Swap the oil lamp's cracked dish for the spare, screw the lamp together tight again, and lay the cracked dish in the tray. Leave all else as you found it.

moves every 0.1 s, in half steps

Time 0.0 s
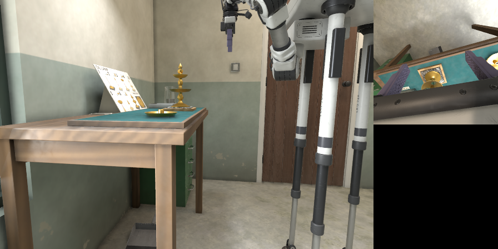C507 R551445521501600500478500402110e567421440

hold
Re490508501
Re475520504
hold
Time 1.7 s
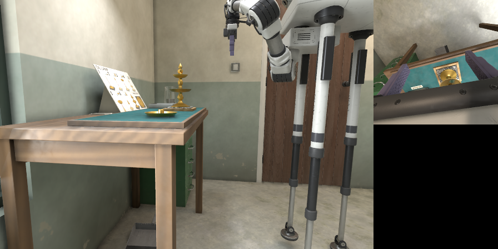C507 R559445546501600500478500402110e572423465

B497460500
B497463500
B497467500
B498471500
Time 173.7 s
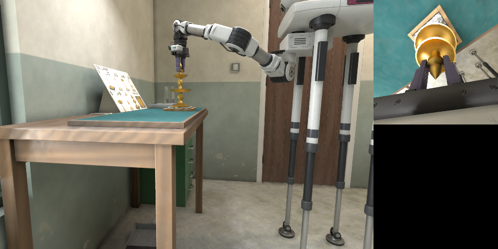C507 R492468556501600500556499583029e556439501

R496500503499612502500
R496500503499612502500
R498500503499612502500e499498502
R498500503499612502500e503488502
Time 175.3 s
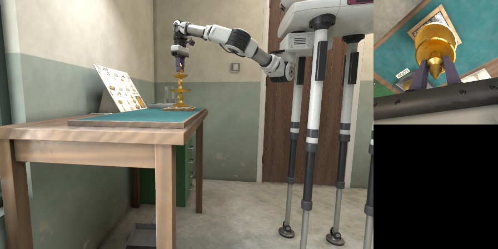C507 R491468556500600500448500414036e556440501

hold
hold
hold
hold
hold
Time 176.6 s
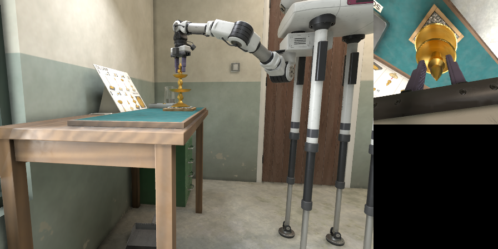C507 R491469556500600499578499438039e559433502

R498500499502388501500
R500500500502388501500
R500500500502386501500e506490501
R500500500503386499500e500498500
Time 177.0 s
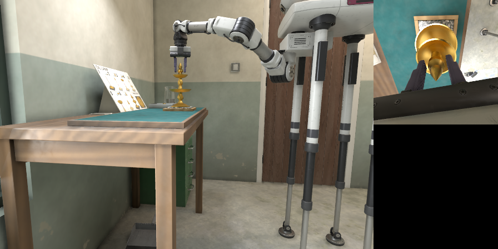C507 R491469556500600500599500515039e561428502

R500500500503388499500e500498500
R500498500500388500500e498504499
R500500500500388500500
R500500500502386501500e501500498
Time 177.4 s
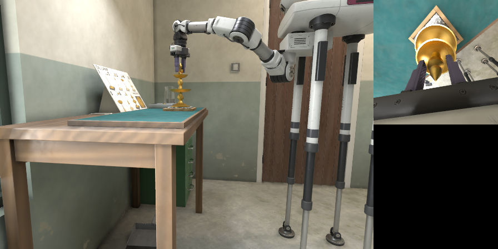C507 R491469556500600500565500576039e561428503

R501500498502386501500e501500498
R500500500500388500500e500500500
R500500500500388500500e497504501
R499500502500386500500
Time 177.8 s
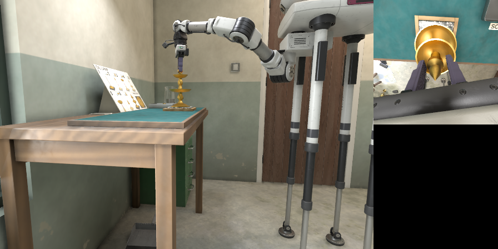C507 R491469556500600500478500598039e561429502

R500500500503386499500e501500498
R500498500502388501500e499502497
R501502498500388500500e501500498
R500502500500388500500e498504499
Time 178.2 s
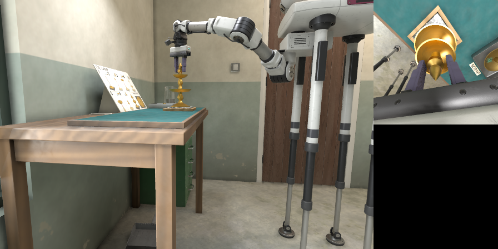C507 R491469556500600500414500550039e561428502

R499500502502386501500
R499500502502386501500e500500500
R500498500501388498500e499502502
R500500500501396498500
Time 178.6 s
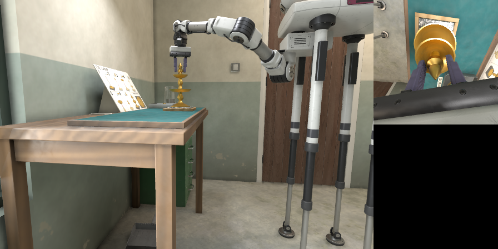C507 R491468556500600500402500481039e561429502

R500500500500432500500
hold
R500500500500496500500
R500500500500500500481
hold
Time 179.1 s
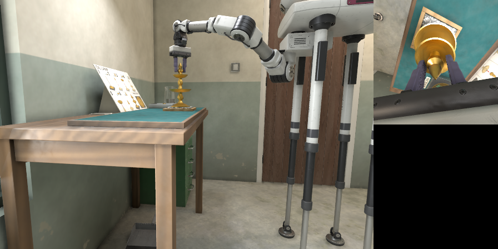C507 R491468556500600500412500452039e562427503

hold
hold
hold
hold
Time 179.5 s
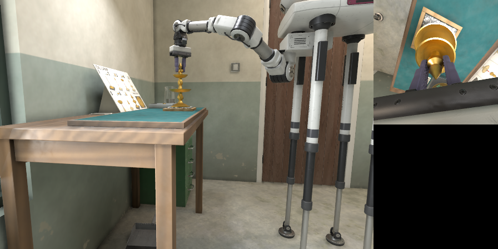C507 R491468556500600500412500452029e562427503

R500500500500508500500
R500500500500546500500
R500502500500586500500
R500502500500608500500
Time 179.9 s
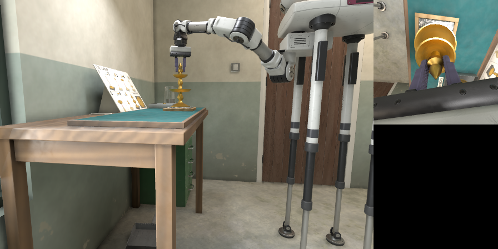C507 R491468556500600500400500492029e561429502

R498500499500612500500
R498500499498612499500e488528498
R498500499497612501500
R498500499499612502500
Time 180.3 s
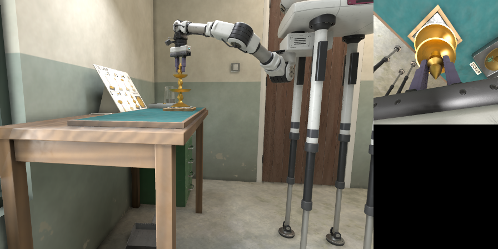C507 R491468556500600500420500559029e559434501

R498500499500612500500
R497500501500612500500
R497500501499612502500
R497500501499612502500e496502503
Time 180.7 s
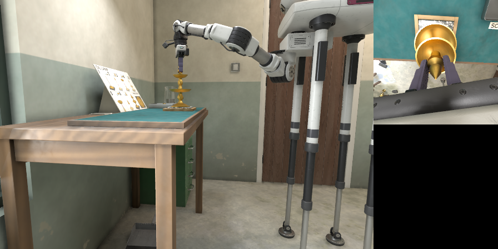C507 R491468556500600500498500600029e557438501

R497500501499612502500
R497502501499612502500
R497502501497614501500e501496503
R497502501497614501500e506486501
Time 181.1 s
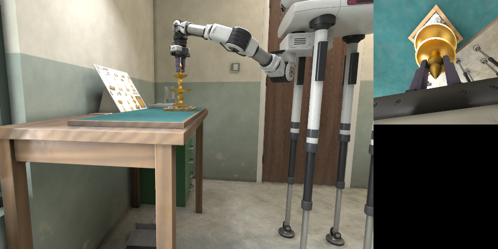C507 R491469556501600500572499569029e557439501

R496502503499612502500
R496500503499612502500
R498502503499612502500e503496499
R498502503499612502500
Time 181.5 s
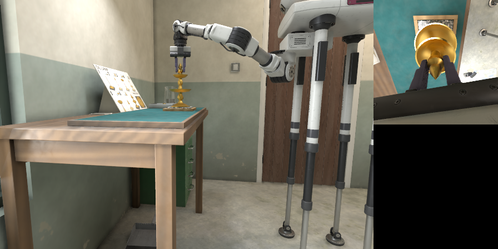C507 R491469556500600500600499495029e557438501

R499502502499612502500
R499502502500614500500e500500500
R499502502500614500500e504488500
R501502503500612500500
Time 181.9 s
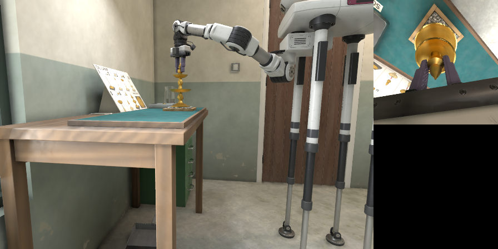C507 R491469556500600500572500431029e557438501

R501502503498612499500
R501502503497612501500e502496501
R501502503497612501500
R502502501498612499500e500502500
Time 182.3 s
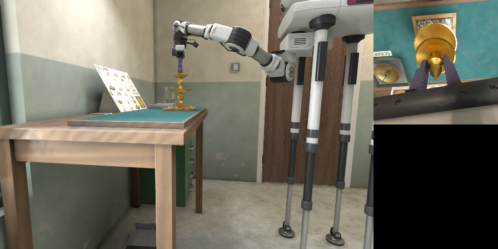C507 R491469556499600500489500401029e557438501

R502502501498606499510
R500500500498572499500
R500500500500534500500
hold
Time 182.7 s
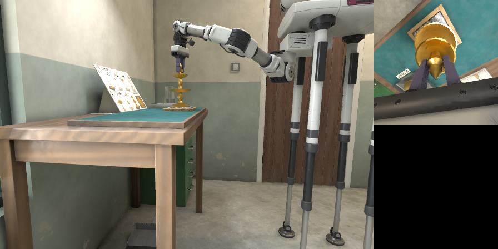C507 R491469556500600500448500414029e556440501

hold
hold
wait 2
R500500500500458500500
R500500500500414500500
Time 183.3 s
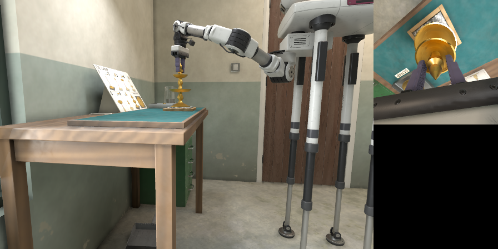C507 R491469556500600500457500410039e556440501

R500500500500394500500
R500502500500394500500
R500500500502394501500
R502500501503394499500
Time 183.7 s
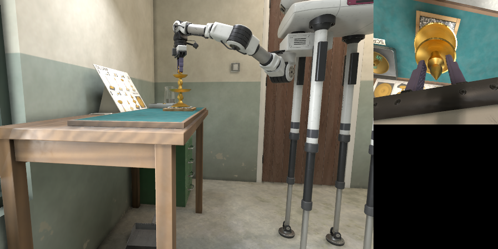C507 R491469556500600499532500405039e558436501

R500500500503394499500
R500500500500394500500
R500500500500394500500
R500500500502394501500
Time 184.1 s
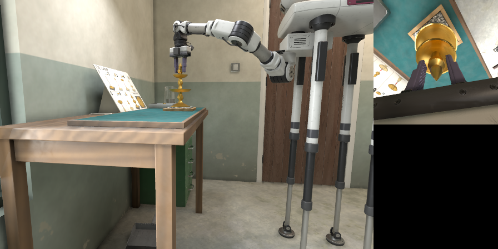C507 R491469556500600499589500455039e559432502

R501500498502394501500
R500500500502394501500e506486501
R500500500501394498500e502496501
R499500502503394499500
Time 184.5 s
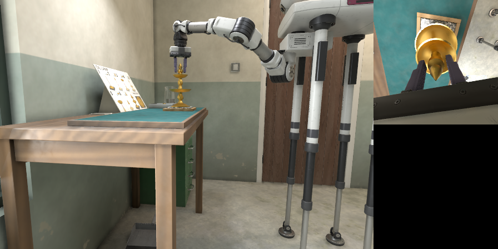C507 R491469556500600500595500530039e561429502

R500500500502394501500e498502499
R500498500500392500500
R500500500500392500500e500500500
R500500500500394500500e498506499
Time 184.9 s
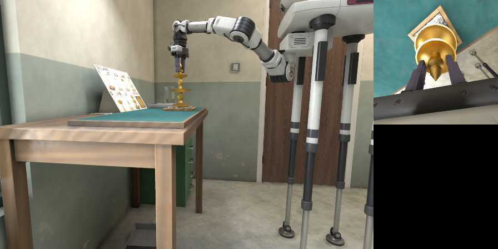C507 R491469556500600500546500589039e561428503

R500500500502394501500
R500500500502394501500e501500498
R500500500500394500500e498502499
R500502500500394500500e498502499
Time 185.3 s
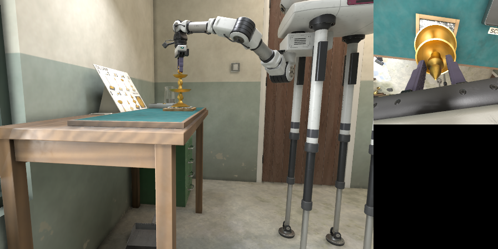C507 R491469556500600500481500598039e561429502

R500500500500394500500e498506499
R500500500502394501500
R500500500503394499500e500500500
R500498500501394498500e498504499
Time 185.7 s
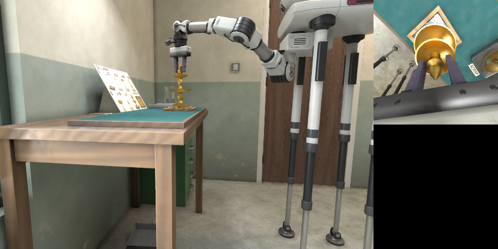C507 R491469556500600500418499557039e561429502

R500500500500394500500
R499502502500400500500
R500500500500436500500
R500498500500476500500
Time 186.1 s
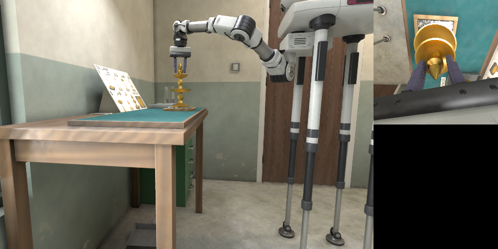C507 R491469556500600500401500485039e562426503

R500500500
hold
R500500500500500500481
hold
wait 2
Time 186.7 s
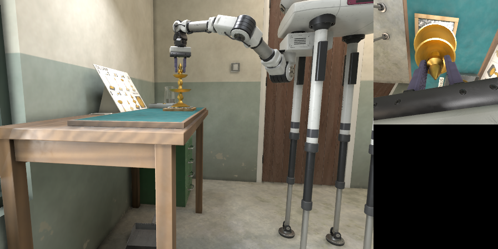C507 R491469556500600500401500484030e562426503

hold
hold
R500500500500508500500
R500500500500542500500
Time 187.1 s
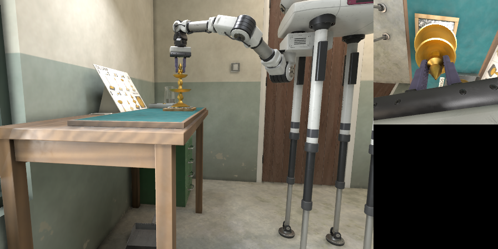C507 R491469556500600500401500485030e562426503

R500500500500582500500
R498500499500602500500
R498500499500604500500
R498500499500604500500
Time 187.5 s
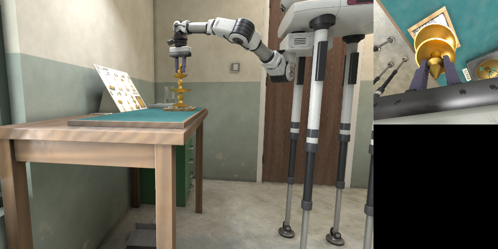C507 R491469556500600500413500549030e560431502

R498500499499604502500
R497500501499604502500
R497500501499604502500
R497500501500606500500
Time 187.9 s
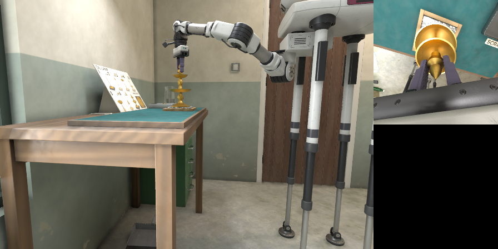C507 R491469556500600500462500592030e558435501

R497500501500606500500
R497500501499606502500
R497500501499604502500e495508502
R497500501499604502500e499498502
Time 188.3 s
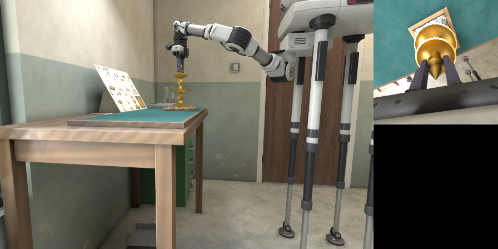C507 R491469556501600501537499593030e557438501

R497500501499604502500
R497500501499606502500
R498500503499606502500e501492503
R498500503499606502500
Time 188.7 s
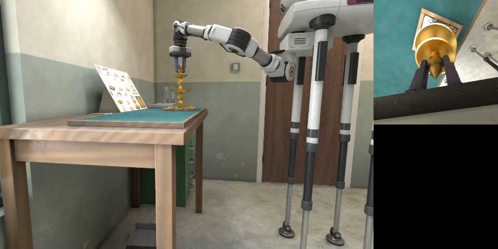C507 R491469556501600500594499533030e557439501

R499500502499604502500
R499500502499604502500e497506501
R499500502499606502500e506486501
R499500502499606502500
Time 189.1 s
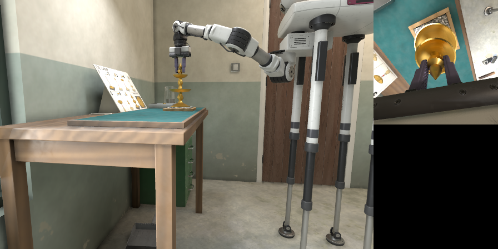C507 R491469556501600500595499468030e557438501

R499500502499600502500
R499500502499578502500
R501500503500554500500
R501500503500542500500
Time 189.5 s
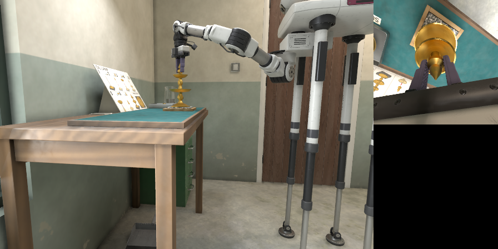C507 R491469556500600500554500416030e556440501

R501500503500538500500e505490498
R501500503500538500500e510480499
R499500502500538500500
R500500500500530500500
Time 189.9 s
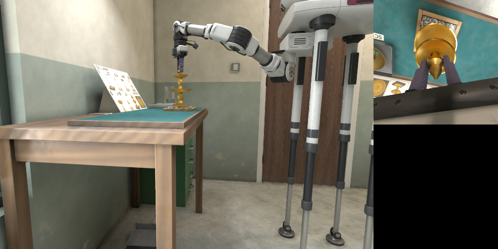C507 R491469556500600500532500405030e557438501

R499500502500520500500
R499500502500514500500
R499500502500514500500
R499500502500514500500
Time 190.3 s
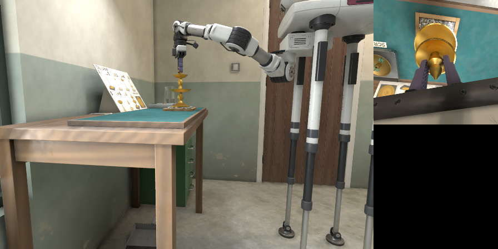C507 R491469556500600500517500401029e557438501

R500500500500514500500
R500500500500512500500
R500500500500512500500
R500500500500514500500
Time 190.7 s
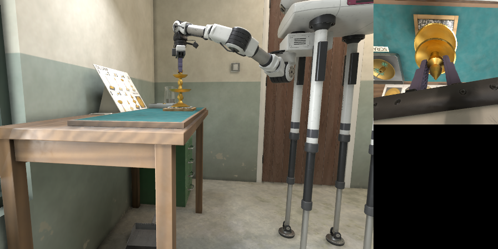C507 R491469556500600500509500400029e556439501

R502500501500514500500
R502500501500514500500
R500500500500514500500
R500500500500514500500
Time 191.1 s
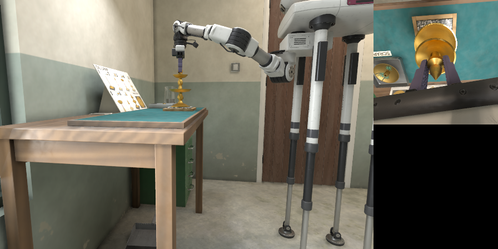C507 R491469556500600500499500400029e556439501

R500500500500514500500
R500500500500496500500
R500500500500492500500
hold
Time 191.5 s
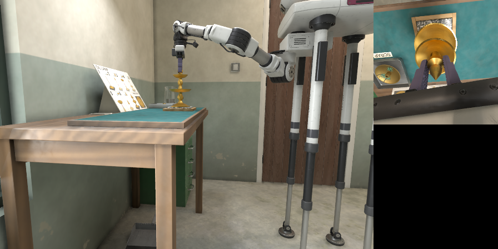C507 R491469556500600500498500400029e556439501

hold
hold
R500500500500498500521
hold
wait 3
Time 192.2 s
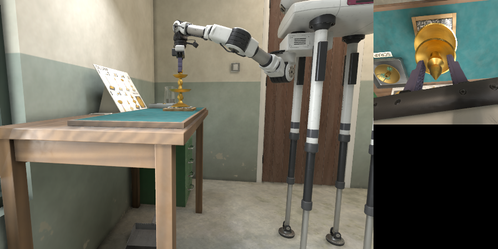C507 R491469556500600500498500400050e556439501

hold
R500498500
R500490500
R500478500
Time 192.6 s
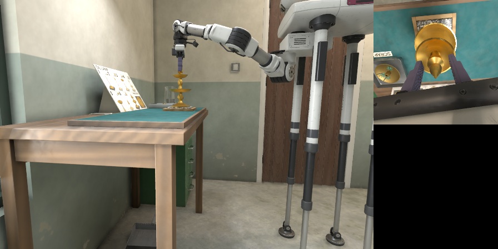C507 R491468556500600500499500400050e556439501

R500462500
R500450500
R500442500
R507442499
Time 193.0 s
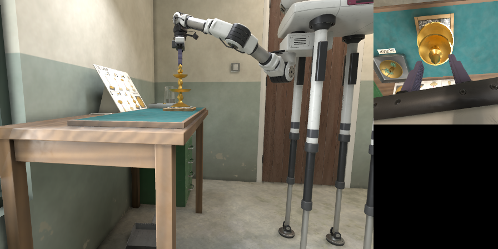C507 R491457556500600500499500400050e557434505

R530446500
R554458498
R574476495
R581494495
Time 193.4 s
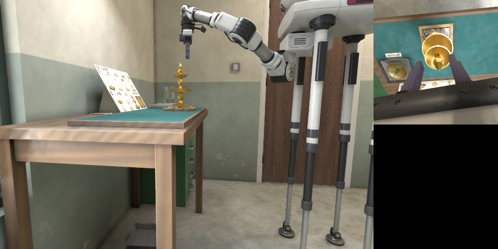C507 R503449556499600500499500400050e561430501

R576502494
R564502497
R547500499
R530502500
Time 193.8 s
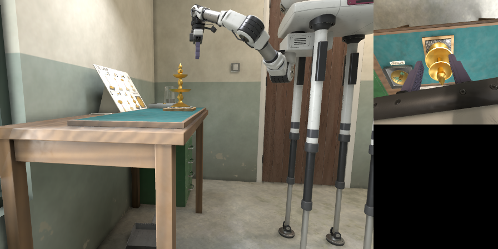C507 R515449555499600500499500400050e567430493

R513502498
hold
R500500500
hold
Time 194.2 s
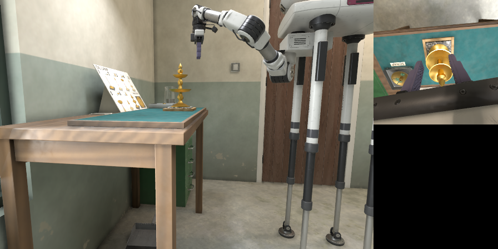C507 R516450555500600500499500400050e568430493

hold
hold
hold
hold
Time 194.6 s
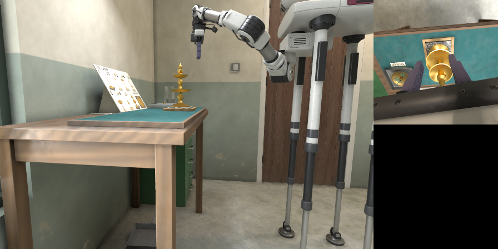C507 R516450555500600500499500400050e568430493

hold
hold
hold
hold
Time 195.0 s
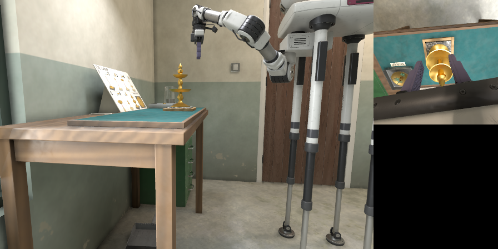C507 R516450555500600500499500400050e568430493

done
